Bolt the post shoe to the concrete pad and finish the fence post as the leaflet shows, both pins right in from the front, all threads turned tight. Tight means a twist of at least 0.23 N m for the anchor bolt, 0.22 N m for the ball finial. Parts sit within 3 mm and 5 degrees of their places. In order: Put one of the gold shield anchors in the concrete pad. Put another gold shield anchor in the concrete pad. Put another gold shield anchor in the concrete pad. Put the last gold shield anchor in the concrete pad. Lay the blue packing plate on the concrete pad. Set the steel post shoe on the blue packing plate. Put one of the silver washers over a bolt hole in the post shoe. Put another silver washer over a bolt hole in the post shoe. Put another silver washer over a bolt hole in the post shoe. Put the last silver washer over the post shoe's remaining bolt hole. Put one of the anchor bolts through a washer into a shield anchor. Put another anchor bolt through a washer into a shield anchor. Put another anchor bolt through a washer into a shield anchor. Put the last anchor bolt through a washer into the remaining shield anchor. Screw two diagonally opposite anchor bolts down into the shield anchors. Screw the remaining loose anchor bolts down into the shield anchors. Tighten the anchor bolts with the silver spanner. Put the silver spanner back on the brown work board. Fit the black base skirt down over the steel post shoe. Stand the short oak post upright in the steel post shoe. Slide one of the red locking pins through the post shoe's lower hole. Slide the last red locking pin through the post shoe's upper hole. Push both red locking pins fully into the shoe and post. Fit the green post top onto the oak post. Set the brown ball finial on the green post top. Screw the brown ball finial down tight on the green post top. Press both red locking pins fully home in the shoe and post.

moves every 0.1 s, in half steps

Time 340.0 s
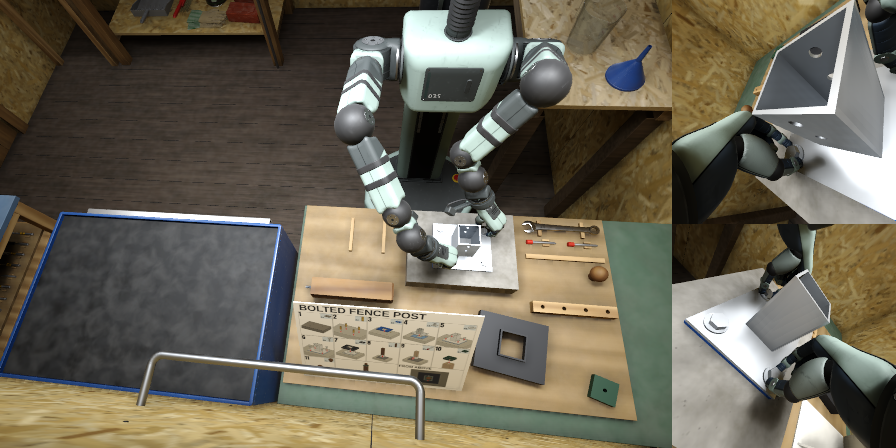C566 R548760330500600499598500480004t514527604i513552605m505536559r492534552e494677387 L581760351499600500428499570008t512476605i513447606m505464562r492466556e590656389

R503498505500584500500i502486495m500500497r500500498 L503498503498584499500m500500497e547478501
R502498504500602500500t501517494r500500498 L505498504498602499500t501490497r500500497
R502500501499604502500m500500497r500500498e505480507 L506500502500604500500t500488496i502509497m500500497e592478498
R502500501499600502500 L503500503499600502500t499487496i502511496r500500498e584478507
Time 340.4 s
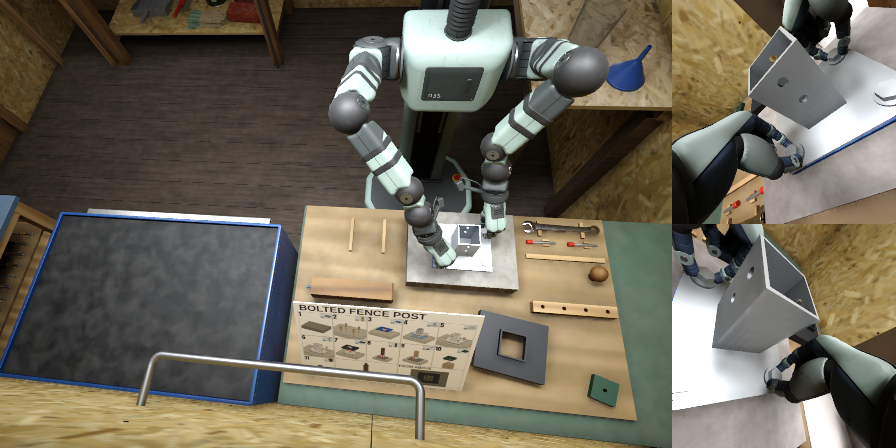C566 R548760330500600500565500424004t512527604i513552605m505536556r492534550e492670390 L581760351500600500486500599005t514473604i513448605m505464559r492466553e603651389

R502498501499592502500r500501498 L503500503499592502500t499486496i502513496m500500497r500500498e569480512
R502498501497576500500t502510497i502491497r500500499 L502498501499574502500t499492498i501508498m500500499r500500499e550488509
R500498500497540500500t500502500i500498500m500500501r500500501 L502498501499540502500t500499500i500502500m500500501r500500501
R500498500500498500500t500499500i500501500 L502498501500498500500t500501500i500500499e503504497
